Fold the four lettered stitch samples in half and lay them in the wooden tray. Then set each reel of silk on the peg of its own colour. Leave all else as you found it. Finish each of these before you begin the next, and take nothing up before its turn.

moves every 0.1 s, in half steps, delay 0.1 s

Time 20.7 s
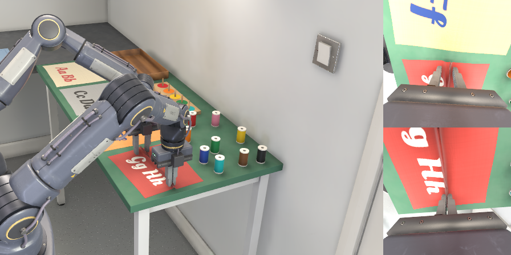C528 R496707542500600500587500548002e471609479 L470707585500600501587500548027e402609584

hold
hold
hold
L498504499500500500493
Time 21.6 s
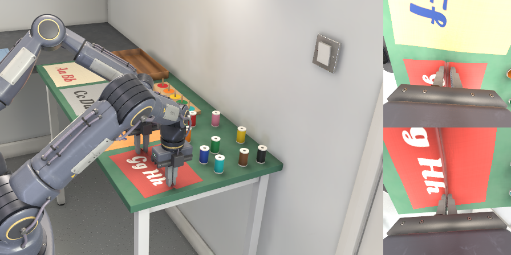C528 R496707542500600500587500548002e471609479 L470707585500600500587500548010e402609584

hold
hold
L498504499500500500495
hold
hold
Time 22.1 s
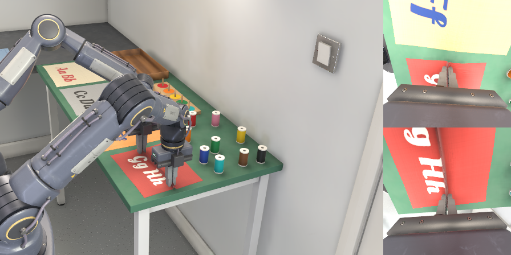C528 R496707542500600500587500548002e471609479 L470707585500600500587500548003e402609584

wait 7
R499498497 L500500500
R499492497 L500494500
R498484499 L502486501
R498476499 L502476501
R498470499 L502470501
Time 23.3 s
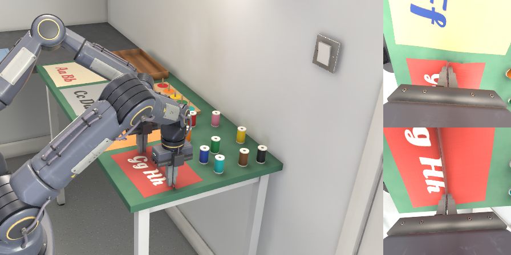C528 R496706542500600500588500548002e471608478 L470706585500600500587500548002e401609584

R498468499 L502464501
R498466499 L502464501
R498466499 L502464501
R498470499 L504468501
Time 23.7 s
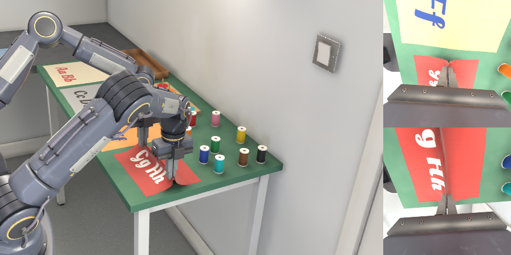C528 R496699542500600500588500548002e470606477 L471699586500600500587500548002e400607583

R498474499 L502474501
L501486498
hold
hold
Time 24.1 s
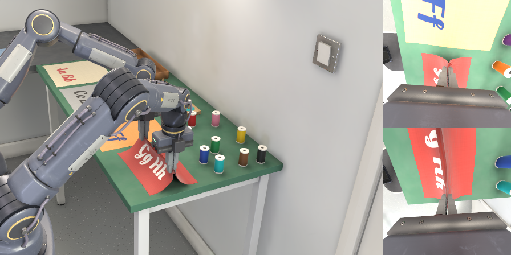C528 R496694542500600500588500548002e468604476 L472694586500600500587500548002e399606583

hold
R499498497
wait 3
R501500498
hold
hold
R498498499
R498494499 L498494499
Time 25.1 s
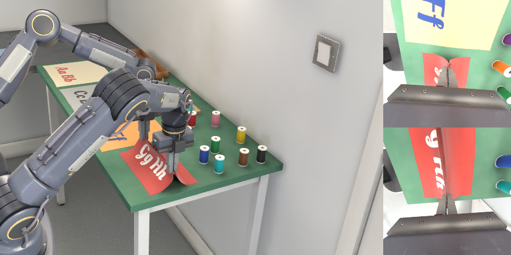C528 R496695542500600500588500548002e468604476 L472694586500600500587500548002e399606583

R498484499e504490500 L498484499e503490503
R498468499e504472500 L498468499e503474503
R499454497e502458501 L498454499e503460503
R499446497e500454500 L498444499e502456501
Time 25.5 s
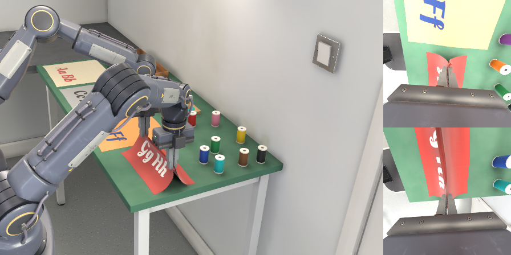C528 R496690542500600500587500548002e469601475 L472690586500600500587500548002e399603583

R498444499e500454500 L498444499e503456499
R498450499e500458500 L498450499e503458499
R498454499e501458503 L498456499e504460500
R498458499e501460503 L498458499e504460501
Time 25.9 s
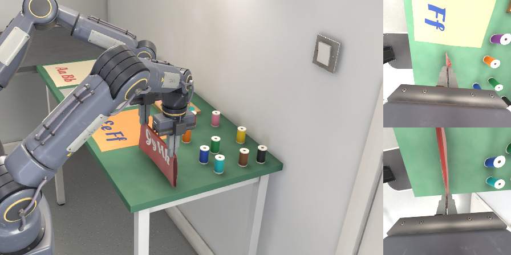C528 R496680542500600500588500548002e468592475 L472679586500600500587500548002e398593583

R498458499e503460503 L498458499e504462501
R498456499e503460503 L498456499e504460501
R499456497e502460501 L498456499e504460500
R499464497e503462503 L498464499e506462500
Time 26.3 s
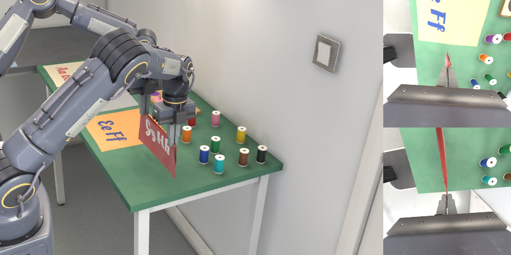C528 R496671542500600500587500548002e468583475 L472671586500600500587500548002e398585583

R499476497e505470504 L498476499e507470503
Re504486506
hold
R498500499
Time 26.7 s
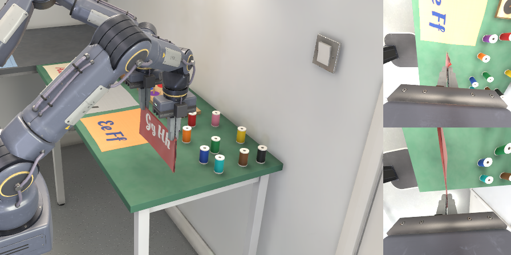C528 R496667542500600500588500548002e469576475 L472667586500600500587500548002e399578583

hold
hold
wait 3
B500501500
B501505500
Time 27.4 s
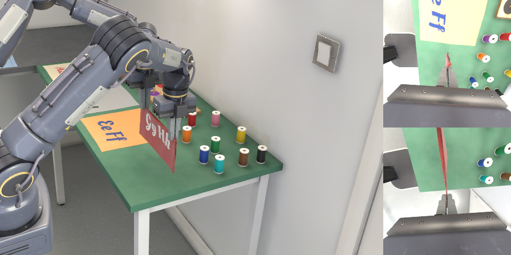C528 R496667542500600500587500548002e469577475 L472667586500600500587500548002e399578583

B502510499
B503517499
B504523499
B506529499
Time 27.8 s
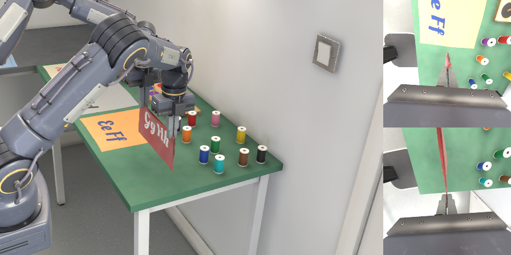C528 R494667546500600500588500548002e467577479 L470667590500600500588500548002e398578586

B507535498
B508540497
B509545497
B510550497
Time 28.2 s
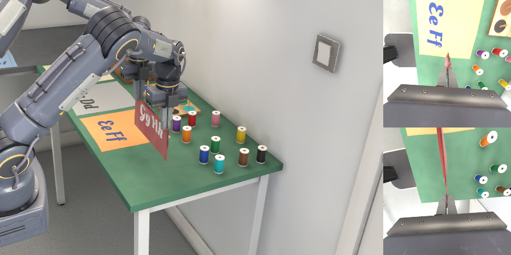C528 R489667559500600500588500548002e462577491 L465667603500600500588500548002e393578599

B510555497
B511559497
B512563497
B513567496
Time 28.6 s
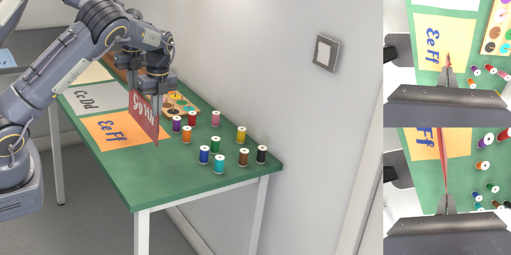C528 R481667580500600500588500547002e454577511 L457667624500600500588500547002e385578619

B513569496
B514572496
B514574496
B514575495
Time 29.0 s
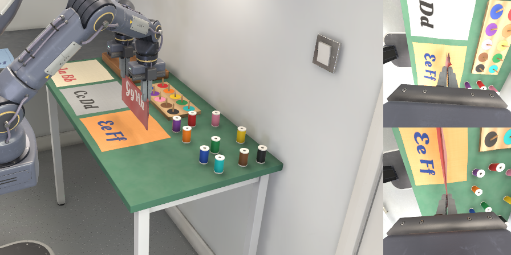C528 R471667606500600500589500546002e443577536 L448667650500600500589500546002e376578646

B515576495
B515577496
B515577496
B515578496
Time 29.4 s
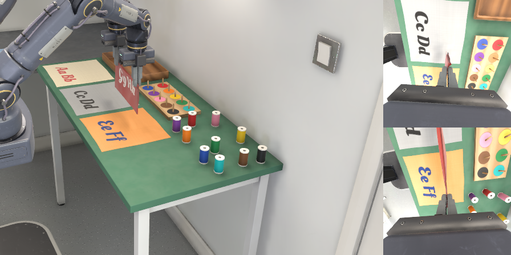C528 R460667634500600500589500545002e432577564 L438667679500600500589500545002e366578675

B515575496
B514574496
B514573495
B514571496
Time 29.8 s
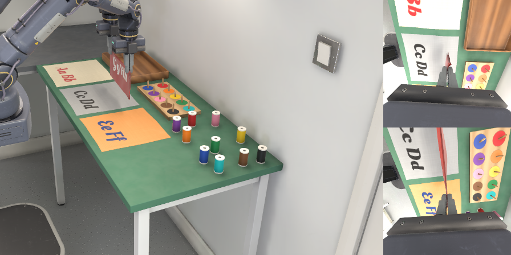C528 R450667662500600500590500544002e420577594 L428667707500600500590500544002e356578705

B513569496
B512564496
B512561496
B511558497
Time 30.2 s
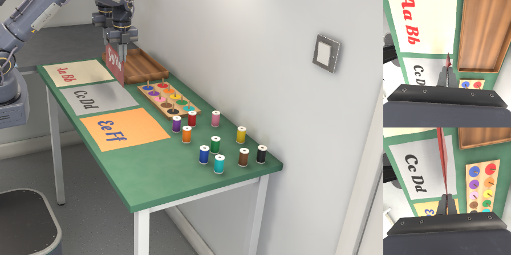C528 R441667687500600500590500543002e411577619 L420667732500600500590500543002e348578731

B510552497
B509549497
B508543498
B507537498
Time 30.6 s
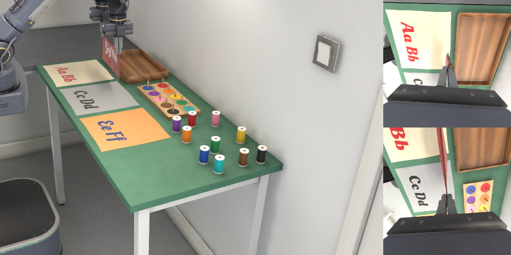C528 R435667706500600500591500542002e403577640 L414667752500600500591500542002e342578752

B506531498
B505526498
B504520499
B503514499
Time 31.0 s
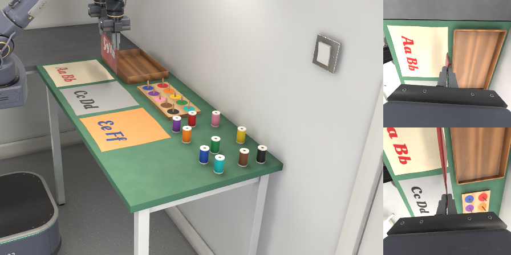C528 R431667718500600500591500541002e399577652 L410667764500600500591500541002e338578765

B502508500
hold
hold
hold
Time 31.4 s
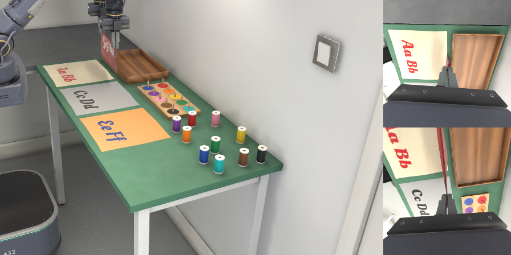C528 R430667720500600500591500541002e398577656 L410667766500600500591500541002e337578769

hold
hold
R512498509501500496500 L510498508501500496500
R525496519504498491500 L523496518504498491500
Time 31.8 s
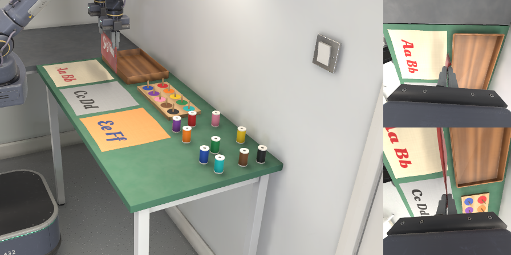C528 R430667720500600500591500541002e398577656 L410667766500600500591500541002e337578769

R543496532508498486500 L539496531508498486500
R555494541509498482500 L550494537509498482500
R562494544510496480500 L557494542510496480500
R563494547511496478500 L558494544511496478500
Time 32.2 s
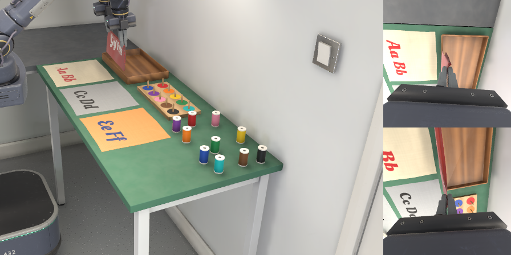C528 R440666727510599505590489542002e399579659 L419666773510599505590488542002e338580769

R561494546511496478500 L557494542511496478500
R563492547511498478500 L558492543511498478500
R561492546511498478500 L558492543511498478500
R563492547511496478500 L558492544511496478500
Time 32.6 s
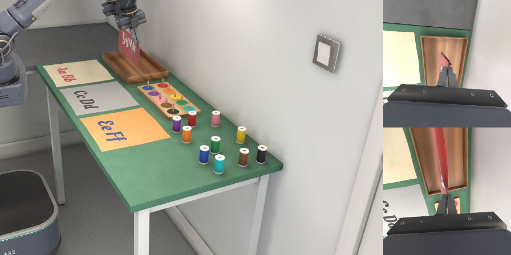C528 R453665737524596512586473543002e400583665 L431665782524596512586473543002e341583769

R561492546511496478500 L557492542511496478500
R560492543511496478500 L555492541510496480500
R555492541510498480500 L552492538509498482500
R547492534507498483500 L543492532507498483500
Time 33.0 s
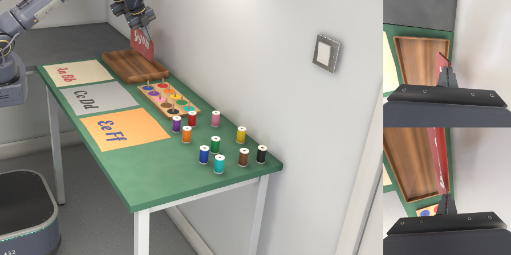C528 R466664747537591520580458543002e402589671 L442664791536591520580459543002e345587769

R536492527505498487500 L533494526506498485500
R523494518504498491500 L521494517506498491500
R512496509504500495500 L510496506504500495500
hold
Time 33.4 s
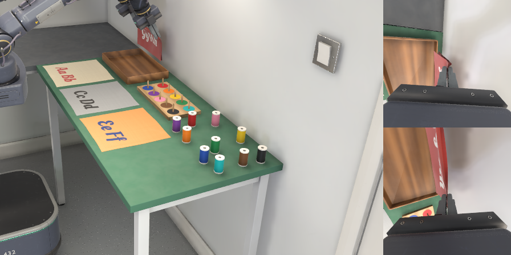C528 R473663752544587523576451542002e403594676 L449663796543587524576450542003e348591770

L498498499
hold
hold
R499500497
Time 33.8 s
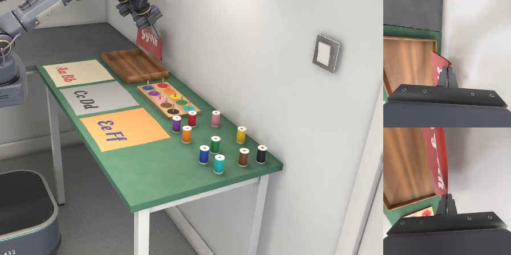C528 R473663752544587524576450542002e403594676 L449663796544587524576450541003e348591770

R499510497e504518500 L496510499e503518503
R498526499e504534500 L498526499e503534503
R496544499e504546501 L498544499e504548501
R498552499e501550503 L499550497e504552500
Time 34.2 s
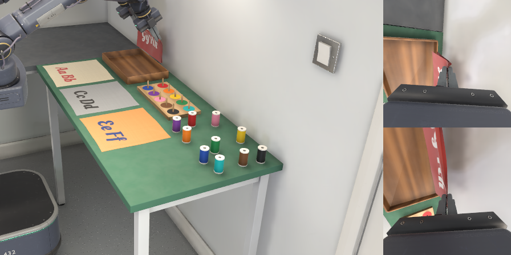C528 R473667752544587524576450542002e403597676 L449667796544587524576450542003e348593770

R499550497e501550503 L497548497e504550500
R496542499e501548503 L498542499e504548500
R496530499e500544500 L498530499e503546499
Re500528500 L498514499e502530501
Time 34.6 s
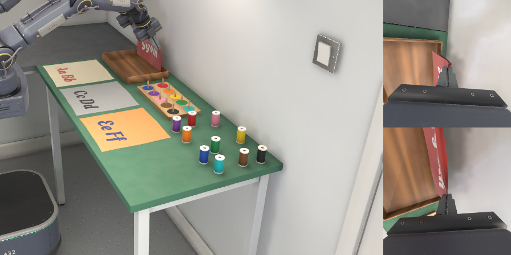C528 R473677752544587524576450542002e403606676 L449677796544587524576450541003e348603770

hold
hold
hold
hold
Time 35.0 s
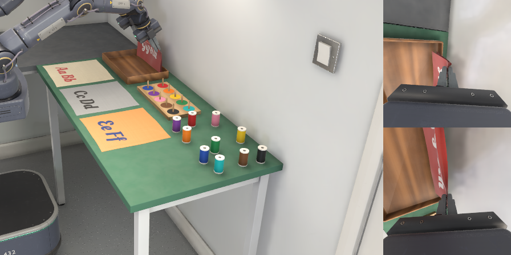C528 R473678752544587524576450542002e403609675 L449678796544587524576450541003e348606770

hold
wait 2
R495506496 L495504496
R490514494 L490512494
R483522489 L482520491
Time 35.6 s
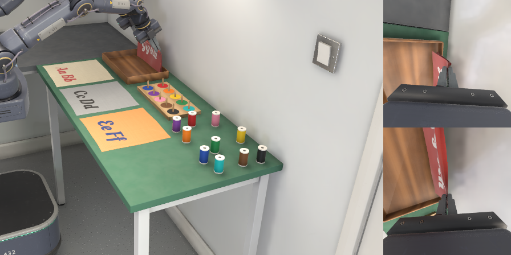C528 R473679752544587524576450542002e403609675 L449679796544587524576450542003e348606770

R479524487 L477524489
R474524485 L474526485
R472524484 L472526484
R472524484 L472524484
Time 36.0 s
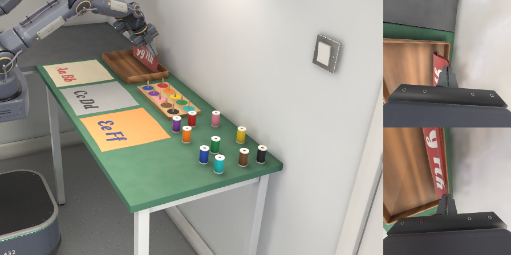C528 R469684750544587524576450542002e402606674 L445684794544586524576450542003e346604770

R472524484 L472524484
R470526484 L472524484
R470524484 L472524484
R472524484 L472524483
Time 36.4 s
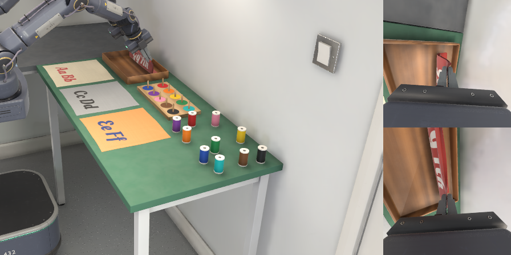C528 R463689747544587524576450542002e401603673 L439689791544586524576450541003e344601769

R472524484 L472524484
R474524485 L472524484
R474524485 L474526485
R474526485 L474528485
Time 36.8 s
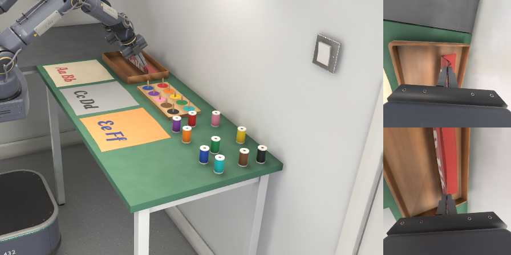C528 R458694744544587524576450542002e399601673 L434694788544586524576450542003e343599768

R474526485 L474526485
R475524486 L475522486
R479520487 L479518487
R482514491 L482514491
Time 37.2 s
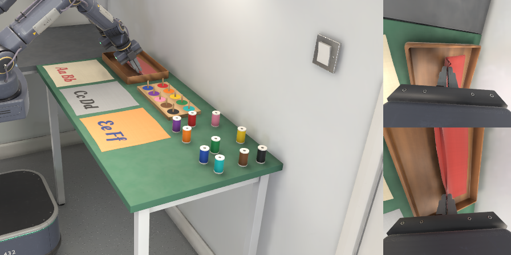C528 R453700741544587524576450542002e397599674 L429700785544586524576450541003e344597765

R485508494 L486510492
R493504495
hold
hold
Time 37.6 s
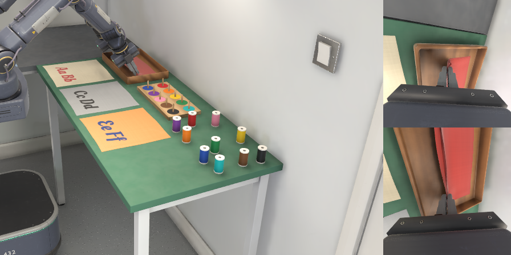C528 R450702740544587524576450542002e395599675 L426702784544587524576450541003e344596764

R498498499
hold
hold
R498498499
R497498501
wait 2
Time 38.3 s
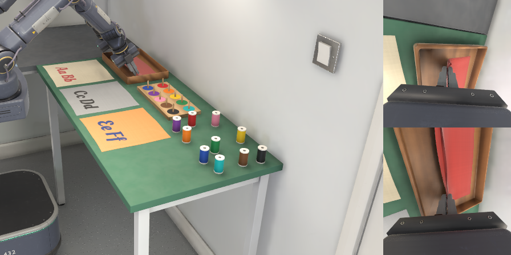C528 R450702740544587524576450542002e395599675 L427702784544587524576450541003e344596764

hold
R499498497500500500513 L496498499500500500513
R497498497
L497498497
R496498499 L497498497
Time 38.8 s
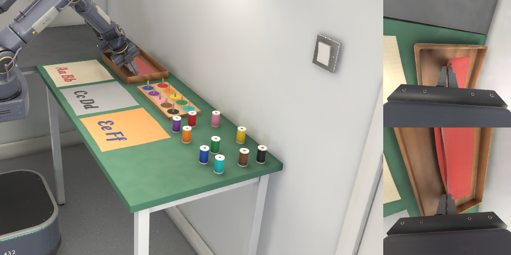C528 R450702740544587524576450542002e395599675 L426702784544587524576450542007e344596764

R496496499
R494496498 L496496499
R491496494 L491496494
R488496493 L486496492
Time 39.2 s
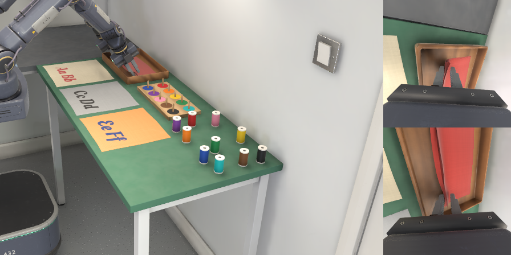C528 R450702740544587524576450542015e395598675 L426702784544587524576450542016e344596763

R484494492 L484494492
R482494491 L482492491
R483492489 L482492491
R483488489 L482488491
